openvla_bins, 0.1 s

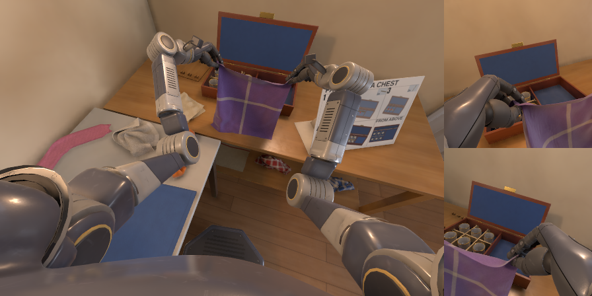R 254 -248 633, -37 13 92, 28 -93 25, 0, tips 15 43 125, 27 48 125, 7 50 126, -10 43 56, -22 42 51. L -14 -315 674, 57 37 73, -28 93 -25, 0, tips 15 -55 119, 26 -56 126, 4 -46 121, -10 -43 56, -22 -41 51. Base. Head 9 59. Camera 1477, 0 -52 -86

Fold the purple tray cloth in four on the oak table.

129 128 128 129 127 129 0 128 128 128 128 128 128 128 128 128 128 128 128 128 128 128 128 127 127 128 128 128 0 128 128 128 128 128 128 128 128 128 128 128 128 128 128 128 128 128 128 128 128
